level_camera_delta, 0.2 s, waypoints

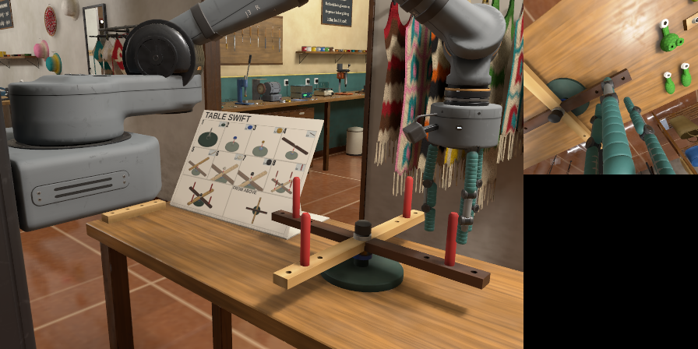R 310 261 699, 0 100 0, 86 1 -51, 56. Base. Camera 400, 0 24 97, 100 1 0

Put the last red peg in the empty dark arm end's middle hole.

R500472500500500500500
